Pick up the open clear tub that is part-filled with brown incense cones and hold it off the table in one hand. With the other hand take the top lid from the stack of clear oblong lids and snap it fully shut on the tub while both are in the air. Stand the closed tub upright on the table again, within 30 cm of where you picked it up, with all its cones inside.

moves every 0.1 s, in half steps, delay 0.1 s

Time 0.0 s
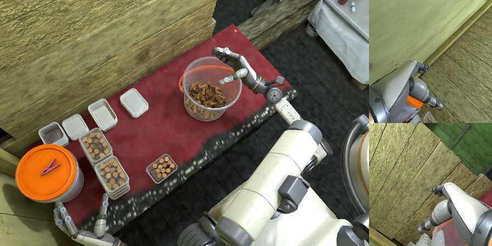C568 R553716389402489487488484598096t515488623i521606624m504606625r487607622l472604602e647747325 L456704272480483597591534525096t515512623i521394624m504394625r487393622l472396602e540753206

hold
R500496500 L500496500
R500486500e500486500 L500486500e500486500
R500474500e498474498 L500474500e502474504
R500462500e498464498 L500462500e502462502
R500454500e504452504 L500454502e495452489
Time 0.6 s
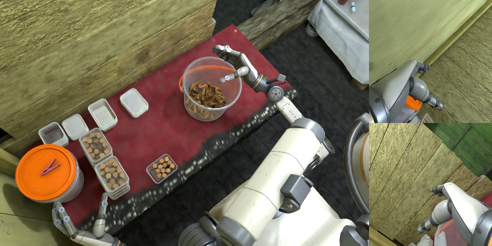C568 R553711389402489487488484598096t515488623i521606624m504606625r487607622l472604602e647744325 L456700271480483597591534525096t515512623i521394624m504394625r487393622l472396602e540750206

R500446500e509444509 L500446502e490442479
R500452500e506450505 L500450500e495450487
R500458500e500458500 L500458500e500458498
R500460500e500460500 L500460500e502460502
R500458500e500460500 L500458500e500458500
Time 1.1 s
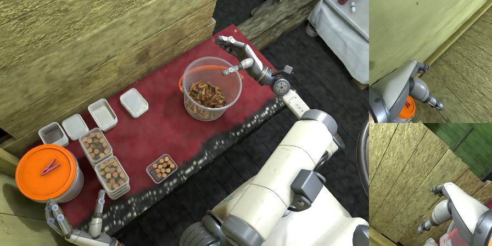C568 R553698389402489487489484598096t515488623i521606624m504606625r487607622l472604602e648731326 L456687272480483597591534525096t515512623i521394624m504394625r487393622l472396602e538737203

R500460500e500460500 L500458500e500458500
R500460500e498460500 L500460500e500460502
R500460500e498460500 L500460500e502460502
R500460500e498460500 L500460500e500460502
R500460500e498460500 L500460500e500460502
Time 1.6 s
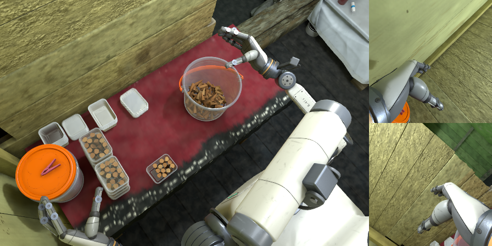C568 R553687389402489487488484598096t515488623i521606624m504606625r487607622l472604602e648719326 L456676272480483597591534525096t515512623i521394624m504394625r487393622l472396602e539726203

R500458500e500458500 L500458500e500458500
R500460500e498460498 L500460500e502460502
R500466500e493470493 L500468500e507468513
R500478500e489482491 L500480500e508482521
Le505494513
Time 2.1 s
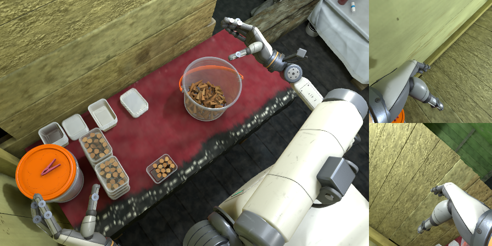C568 R553677389402489487488484598096t515488623i521606624m504606625r487607622l472604602e648709326 L456666271480483597591534525096t515512623i521394624m504394625r487393622l472396602e539715204

L500498500
hold
L500498500
hold
hold
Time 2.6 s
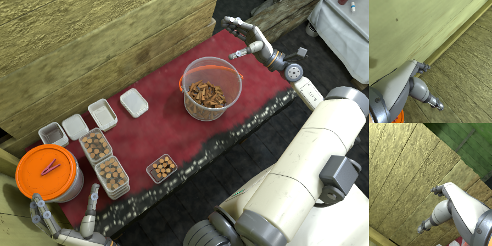C568 R553677389402489487489484598096t515488623i521606624m504606625r487607622l472604602e647708325 L456666271480483597591534525096t515512623i521394624m504394625r487393622l472396602e540715206

Li499500500m500508500r500503501
Li497500500m500530494r500525500l501510505
Li495500500m501553474r501555484l504540505
Li495500500m502550454r502558458l507562483
Lm502528458r502536448l506551456
Lr501511463l503523457
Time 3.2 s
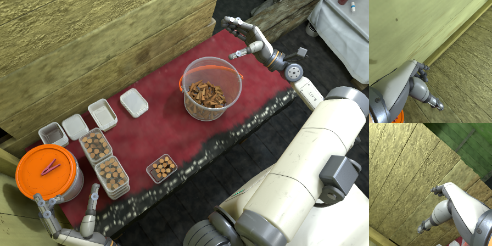C568 R553677389402489487489484598096t515488623i521606624m504606625r487607622l472604602e647708325 L456665272480483597591534525075t515512623i516395624m505448599r488449604l476439606e540715206

Ll500502475
Lm500501498l500499494
Lr501500498l501500498
Ll501500498
Ll500499497
R495506493500498498500t500501500i500499500m500499500r500499500 L502504504498500502500t500495502i500505502l500499498
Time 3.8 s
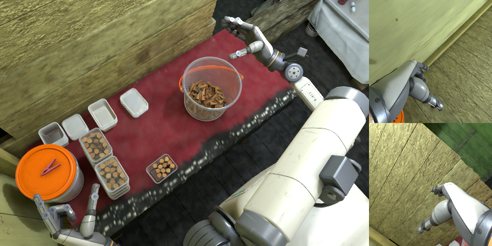C568 R553677389402489487489484598096t515488623i521606624m504606625r487607622l472604602e647708325 L456665272480483597591534525071t515512623i515395624m506457575r490460566l479462561e540715206

R486522479503496492500 L502512516493502509500
R476542459505492486500 L505520531488506517500
R467558445508490481500 L508526543486508525500
R462566436508488479500 L509530549483508528500
R460568434510486477500 L511532553481508532500
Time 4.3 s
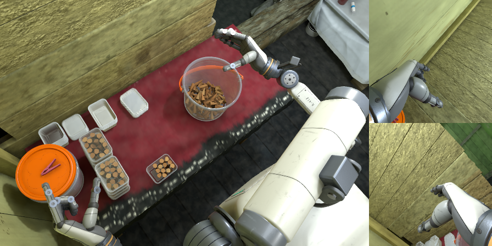C568 R548685381402498481482482597096t515489623i521605624m504606625r487606622l472604602e648709322 L457670278486488598587546518064t515507624i515400625m506457575r491460566l479461559e539721215

R460570434510486477500 L511532553479510532500
R458570434510486477500 L511532553481510530500e480506516
R458568432509486475500 L511534551481508530500e477498494
R458568432509488475500 L511536551479508530500e473496485
R458570434508488477500 L511534551479508530500e467496485
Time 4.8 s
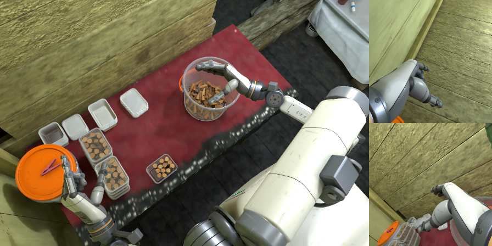C568 R537705362407522470466479592096t515489623i521605624m504606625r487606622l472604602e649708322 L461679292495502600571571502064t515507624i515400625m506457575r491460566l479461559e534725224

R458568434510486477500 L511534551481508530500e463494484
R458570434511486475500 L513534552481510532500e464498496
R458570434510488477500 L513532552481510532500
R458570434510488477500 L511532551481508530500
R460572436508488479500 L513532552481508530500
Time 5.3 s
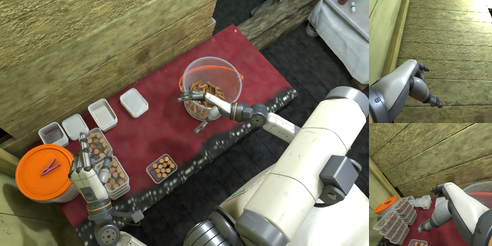C568 R527723345417541463452481586096t515489623i521605624m504606625r487606622l472604602e638719312 L463687304500518598550585484064t515507624i515400625m506457575r491460566l479461559e525725224

R460574436508490481500 L513532552481508530500
R462578436508492485500 L513532552481510530500
R464578438505492486500 L513532552481510530500
R464580440503494490500 L513532552481508530500
R465576444503496492500 L511532549481508528500
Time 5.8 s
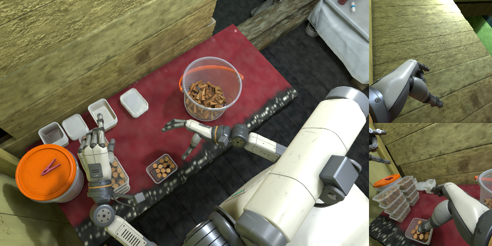C568 R516746326430559459441484579096t515489623i521605624m504606625r487606622l472604602e627724302 L467698320501536593519591464064t515507624i515400625m506457575r491460566l479461559e517725229

R471570451503496494500 L510528543483508526500
R476558459502498496500 L509522535488506523500
R483544470502498496500 L507518527490504517500
R488530479 L506512519493502511500
R493514489500500498500
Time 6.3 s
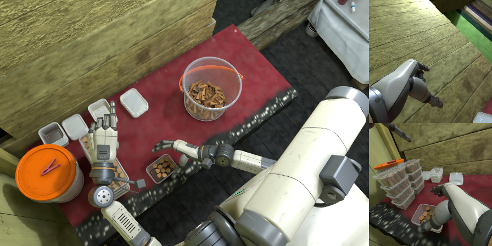C568 R509763313435563458437486577096t515489623i521605624m504605625r487606622l472604602e620727296 L470705331497549587496587451064t515507624i515400625m506457575r491460566l479461559e510724233

L500500502
hold
L500500500
hold
hold
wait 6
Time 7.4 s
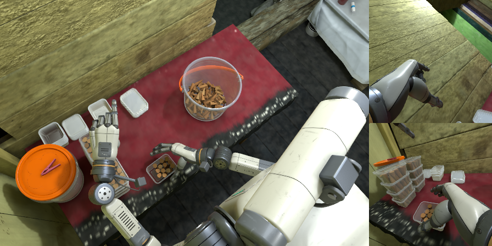C568 R508765312435564458437486577096t515489623i521605624m504605625r487606622l472604602e618727295 L470706332496550587495587450064t515507624i515400625m506457575r491460566l479461559e510724233

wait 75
R504516504t500506502i500495502r500495500l500496502
R507532507t500512503i500492502m500498500
R508540505t500505501i500496501m500499500
R506540503t500508501i500496500m500498500
R502534502t500513501i500494501m500496500
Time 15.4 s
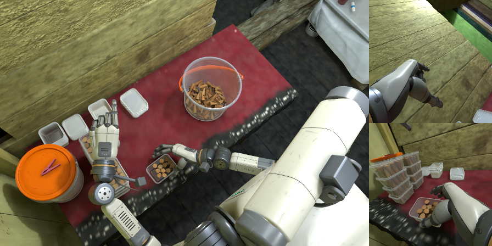C568 R509772313435564458437486577089t515497625i521598626m504604625r488601622l472600604e619727298 L470706332496550587495587450064t515507624i515400625m506457575r491460566l479461559e510724233

R500526500t500495499i500502499
R500516500
Rt500489498i500505499
hold
Rt500499500
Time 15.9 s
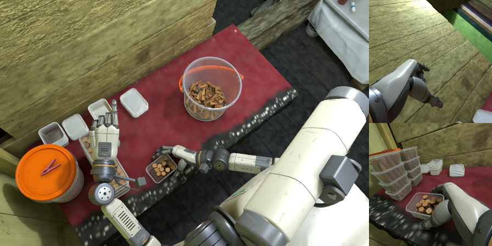C568 R509777313435564458437486577091t515494624i521600625m504601625r488601622l472600604e618727302 L470706332496550587495587450064t515507624i515400625m506457575r491460566l479461559e510724233

hold
hold
Rt500512500i500488500m500488500r500488500l500496502
hold
Rt500510500i500489500m500488500r500489500l500496502
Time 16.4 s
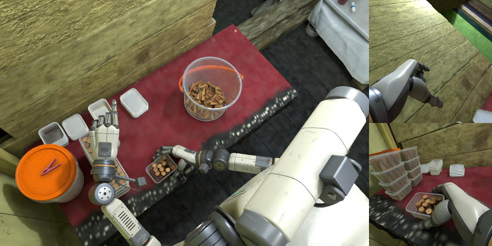C568 R509777313435564458437486577078t515500625i521593626m504594625r488594622l472598605e618727302 L470706332496550587495587450064t515507624i515400625m506457575r491460566l479461559e510724233

Rt500498500i500502500m500488500r500489500l501488503
Rt500502500i500498500m500501500r500496500l501491503
Rt500509500i500495500m500503500
Rt501515500i500492500m500502499
hold
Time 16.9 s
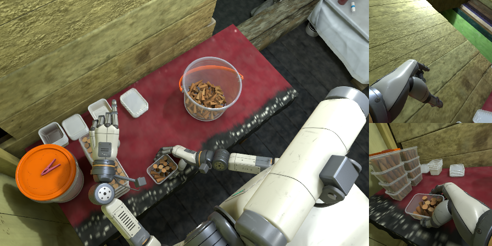C568 R509777313435564458437486577067t515506625i521590625m504587625r488584622l473588609e618727302 L470706332496550587495587450064t515507624i515400625m506457575r491460566l479461559e510724233

Rt501513500i500489500m500496500r500497500l500496500
Ri499487500m500496500
Rt501511499r500497500
Rt501512499i499487500m500497500l500499500
hold
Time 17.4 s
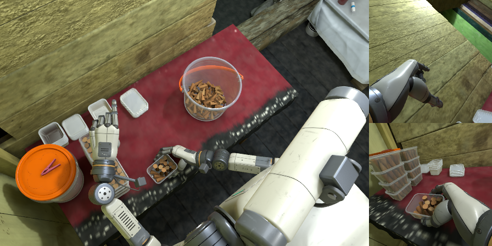C568 R509777313435564458437486577062t515508625i521588625m504584625r488582622l473583609e618727302 L470706332496550587495587450064t515507624i515400625m506457575r491460566l479461559e510724233

Ri500498501m500497501r500497500
Ri500507500
Ri501507499r500496500
Ri501507499m500495500r500494499
Ri501507499
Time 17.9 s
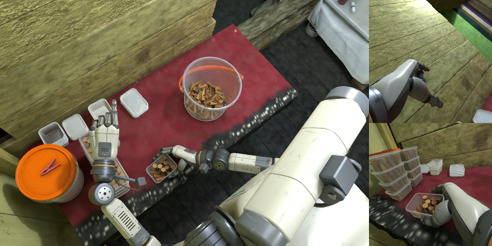C568 R509777313435564458437486577064t516510624i521595625m504584626r487582622l473583609e618727302 L470706332496550587495587450064t515507624i515400625m506457575r491460566l479461559e510724233

Rt498510499i500507498
Ri500507498r501494499
Ri500507498
hold
hold
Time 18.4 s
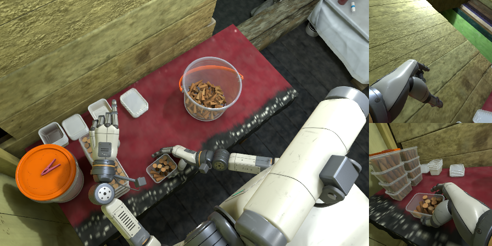C568 R509777313435564458437486577070t517510624i522606623m503584626r487580622l473583609e618727302 L470706332496550587495587450064t515507624i515400625m506457575r491460566l479461559e510724233

R500490500 L501504508498502504500
R500478500 L504508517495504510500
R500462500 L509514527490504515500
R502450502500498500500 L513520535488506519500
R505436507500496500500e514496485 L514526546486508525500
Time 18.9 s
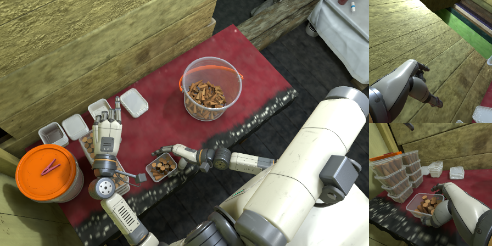C568 R509771313435564458437486577070t516510624i522607622m503584626r487580621l473583609e619727299 L471708336494554584487583446064t515507624i515400625m506457575r491460566l479461559e508724235

R509430509500492500500e515496495 L515532552483508528500
R509426511500490500500 L517536552481508530500
R509426513500490500500 L517542550481508532500
R509424513500490500500 L515552548481510532500
R509424511500490500500 L514560546481510530500
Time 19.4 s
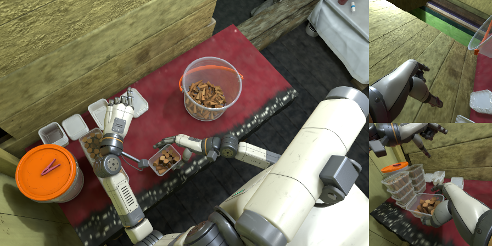C568 R512751316439564454432486572070t516510624i522607622m503584626r487580621l473583609e622726299 L475719350485564575461566436064t515507624i515400625m506457575r491460566l479461559e501722243

R509424511500490502500 L512566541483508530500
R509426513498488502500 L512570539483508530500
R512428517498486500500e495496550 L510572539481508530500
R516430522500484500500 L510572541481508530500
R521434528500480500500 L512574541481510530500
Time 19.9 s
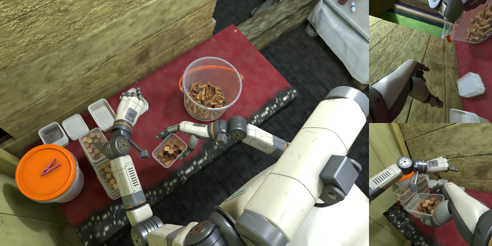C568 R515731319444564447424486563070t516510624i522607622m503584626r487580621l473583609e623725310 L478738361471570565441540430064t515507624i515400625m506457575r491460566l479461559e499721252

R525442535500476500500 L510574539483510530500
R527450537500476500500 L510570537483508528500
R527460535500476500500 L511566535483508526500
R523468528498480500500e503478547 L509556531486506523500e500488542
R520474524498484500500 L506546525488506519500e494484536
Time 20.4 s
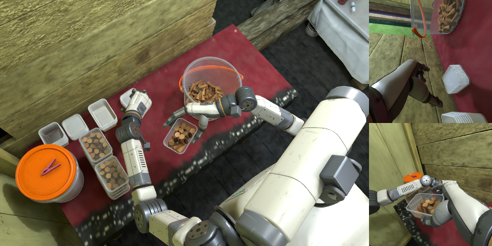C568 R522718328457564437412486546070t516510624i522607622m503584626r487580621l473583609e625719331 L481757372458571557428511432064t515507624i515400625m506457575r491460566l479461559e500718265

R514482517500486500500 L502534518492504515500e497488528
R509488513500490500500 L503524512495502512500
R503492506 L503512506
R502498502
hold
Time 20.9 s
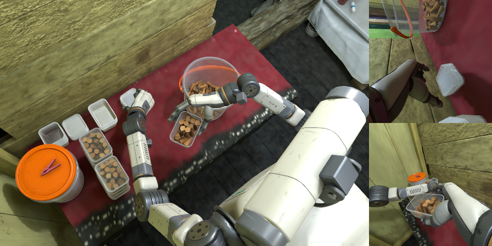C568 R525714331463564433408486538070t516510624i522607622m503584626r487580621l473583609e624716337 L482764376452569554426500433064t515507624i515400625m506457575r491460566l479461559e500716272

hold
L502506500t500494500i500504500
L504514498t500488500i500510500
L506518499t500489500i500511500
L506520501t500497500i500503500
L506520501t500487500i500513500m500500498r500500499l500500499
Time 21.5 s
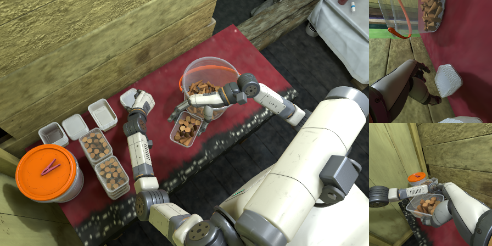C568 R525714331463564433409486538070t516510624i522607622m503584626r487580621l473583609e624716337 L482765375452569554426500433051t515498625i515408626m506457575r491460566l479461559e500716272

L502518500t500497500i500503500m500500499r499500500l500500501
L500514498t501483499i501516499m500500499r500500499l500500499
L500510500t500503499i500497499m500500501r500500501l500500501
hold
Lt499508500
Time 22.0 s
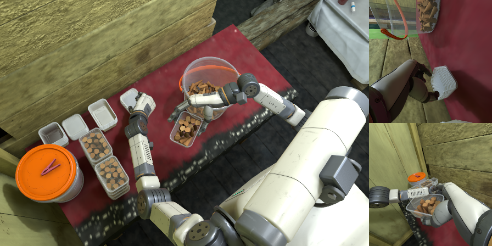C568 R525714331463564433409486538070t516510624i522607622m503584626r487580621l473583609e624716337 L483770375452569554426500433030t516484624i516422625m506457573r490460565l479461559e502716273

Li500497500
hold
hold
L500504500
L500506498
L500506500
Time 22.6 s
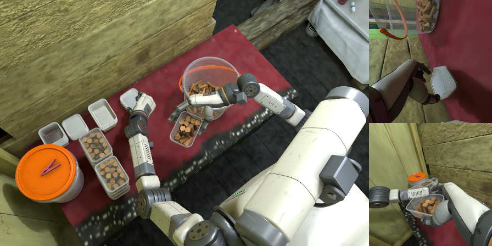C568 R525714331462564433409486538070t516510624i522607622m503584626r487580621l473583609e624716337 L483771376452569554426500433042t515493624i515414625m506457574r490460566l478461560e502716274

L500508500
L500508500
L500508500
L500506500
L500500500
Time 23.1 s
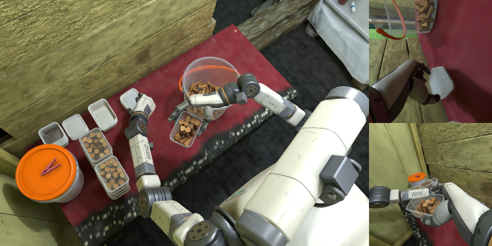C568 R525714331462564433409486538070t516510624i522607622m503584626r487580621l473583609e624716337 L483772376452569554426500433042t515493624i515414625m506457574r490460566l478461560e502716274

hold
hold
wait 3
Lt500502500i500498501
Lt500511500i500487500
L500498500i500485499
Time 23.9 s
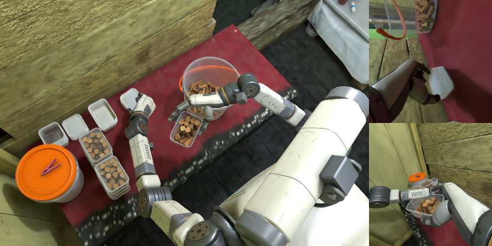C568 R525714331462564433409486538070t516510624i522607622m503584626r487580621l473583609e624716337 L483772376452569554426500433043t515493624i515413625m506457574r490460566l478461560e502716274

Li501487499
Li500498500
L500500500i500503501
Li500505501
L500502500
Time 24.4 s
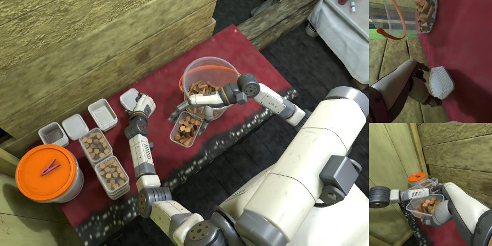C568 R525714331463564433409486538070t516510624i522607622m503584626r487580621l473583609e624716337 L483772376452569554426500433060t515504624i515401625m506457574r490460566l478461560e502716274

L500504500i500501500
L500508500
L500510500
L500508500
hold
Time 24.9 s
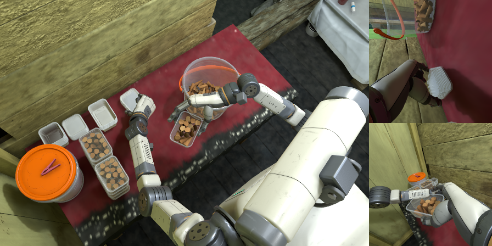C568 R525714331463564433409486538070t516510624i522607622m503584626r487580621l473583609e624716337 L483774376452569554426500433059t515504624i515403626m506457574r490460566l478461560e502716275

hold
Lt500498500i500501500
Lt500495500i500510500
hold
Lt500495500i500503500
Li500499500l500500499
Lt500492501i500504501m500500498r500500498l501500498
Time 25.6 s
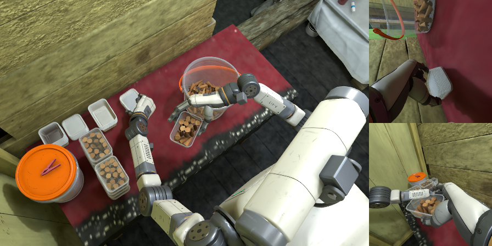C568 R525714331463564433409486538070t516510624i522607622m503584626r487580621l473583609e624716337 L483774376452569554426500433052t515501624i515410626m506457574r490460566l478461560e502716275

Lt501492501i501508501m500500497r500500497l501500497
Lt501492501i501510501m500500497
Lm500500497r500500497l501500497
Li500509500m500500497r500500497
Lt500492500m500500497r500500497l500500498
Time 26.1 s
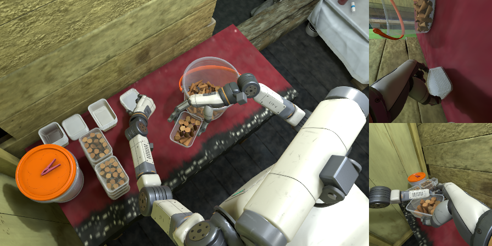C568 R525714331462564433409486538070t516510624i522607622m503584626r487580621l473583609e624716337 L483774376452569554426500433050t515498625i516409626m506456570r490460562l479461556e502716275

Lt500491500m500500497r500500497l500500498
hold
L500496500m500500497r500499497l500499498
L500490500
L500484500m500500497l500499498
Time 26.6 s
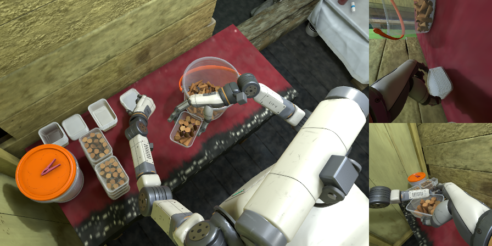C568 R525714331463564433409486538070t516510624i522607622m503584626r487580621l473583609e624716337 L483774376452569554426500433050t515498624i515409625m506456566r491459558l479460553e502716275

L500480500m500499498r499499499
L500478500
L502480500
L500486500m500499499r500499499l500499499
hold
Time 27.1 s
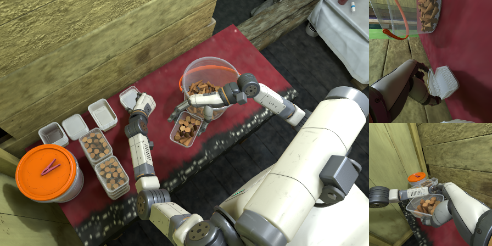C568 R525714331463564433409486538070t516510624i522607622m503584626r487580621l473583609e624716337 L483769375452569554426500433051t515498624i515409625m506455563r490458557l478459552e501716273

hold
hold
L503486490500502500500
L502472476500504500500
L502456460500508500500
R500500500500500502500 L503444450498510500500
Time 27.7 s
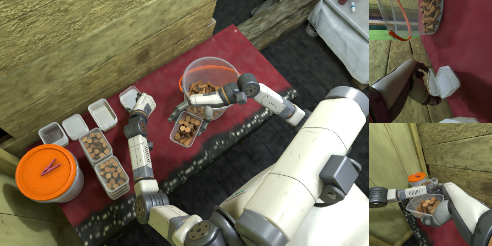C568 R525714331463564433409486538070t516510624i522607622m503584626r487580621l473583609e624716337 L483765373453569554425500434051t515498624i515409625m506455562r490458556l478459551e500717269

L502432440498512498500
L502424434500512498500
R500500500500500502500 L503422432500512498500
L501420430500514500500
L501420432498514500500
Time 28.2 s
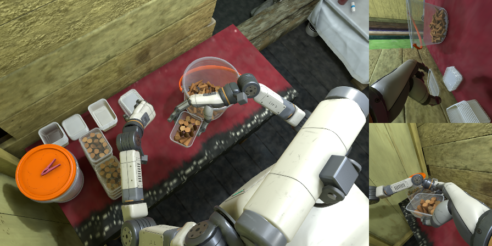C568 R525714331462563433409485538070t516510624i522607622m503584626r487580621l473583609e625716336 L484749359458569559419500442051t515498624i515409625m506455562r490458556l478459551e491716251

L501422432498512498500
R500500500500500502500 L501420432500512498500e469466445
L501418430500514498500e471462445
R500500498500500502500 L501418432498514498500e471456447
L499420432498514498500e473452449
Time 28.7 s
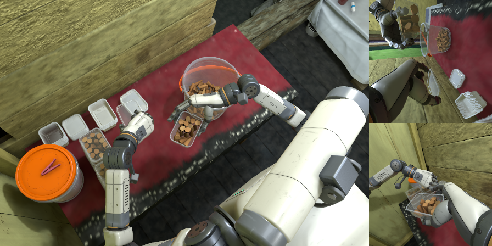C568 R525714331461562432409484538070t516510624i522607622m503584626r487580621l473583609e625716336 L484725338466569564412500453051t515498624i515409625m506455562r490458556l478459551e482707235

R500500500500500502500 L499420432500512498500
L503420432500514498500
L512428435500520500500
R500500500500500502500 L524440436500528500500
L537462447500534498500
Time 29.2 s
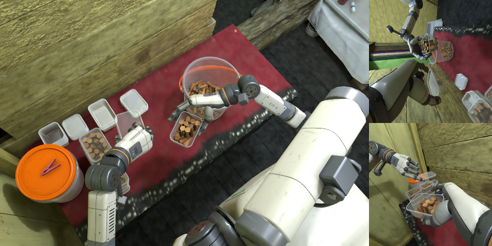C568 R525714331460562432409483538070t516510624i522607622m503584626r487580621l473583609e625716335 L485706321474570567407500464051t515498624i515409625m506455562r490458556l478459551e477694221

L548482463500536498500
R500500500500500502500 L551496471498536498500
L551498473498536498500
L553500473500538500500
R500500500500500502500 L553500475500536500500
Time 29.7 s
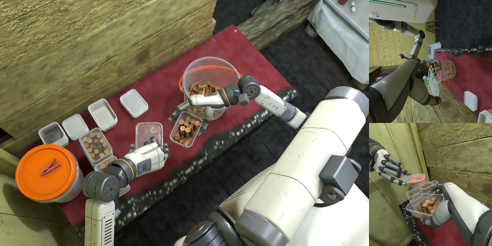C568 R525714331459561432409481538070t516510624i522607622m503584626r487580621l473583609e626717334 L498700309496570571400500495051t515498624i515409625m506455562r490458556l478459551e477692218

L548502479498534498500
L544504484498532498500
R500500500 L534508503500528500500
R500500500500500502500 L526512521500524500500
L515514528500518500500
